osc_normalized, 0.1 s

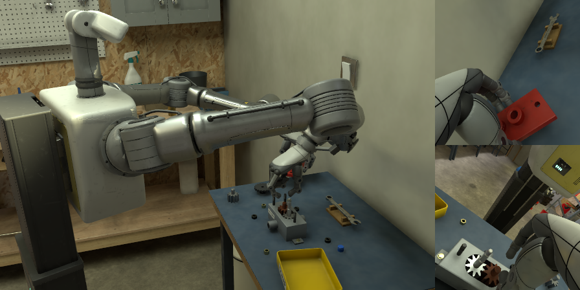R 506 -210 95, -5 1 -100, -95 31 5, 11, tips 17 32 122, 18 70 124, 7 47 80, -11 43 71. L 729 -21 58, 0 0 -100, -54 84 0, 51, tips 13 -16 134, 26 -83 135, 7 -83 135, -11 -46 60. Base. Camera -232 -1016 692, 50 78 -37, 83 -55 -4

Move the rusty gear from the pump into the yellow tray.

[-0.001, -0.003, -0.034, 0.000, 0.000, 0.000, 0.79, 0.000, 0.000, 0.000, 0.000, 0.000, 0.000, 0.000, 0.000, 0.000, 0.000, 0.000, 0.000, 0.000, 0.000, 0.000, 0.000, 0.000, 0.000, 0.30, 0.000, 0.000, 0.000, 0.000, 0.000, 0.000, 0.000, 0.000, 0.000, 0.000, 0.000, 0.000, 0.000, 0.000, 0.000]
